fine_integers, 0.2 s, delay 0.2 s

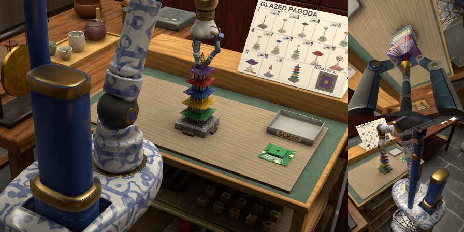R 508 -26 1071, -1 0 -100, -51 86 0, 19, tips 0 -18 147, 16 8 146, -15 10 147. Base. Camera -944 -722 1777, 76 42 -50, 50 -87 4
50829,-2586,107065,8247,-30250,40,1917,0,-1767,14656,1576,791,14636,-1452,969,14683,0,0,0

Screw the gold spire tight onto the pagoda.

50809,-2611,107124,-6476,-30674,118,371,0,-58,13862,-543,-179,13441,625,-535,13294,-5,-1,-2
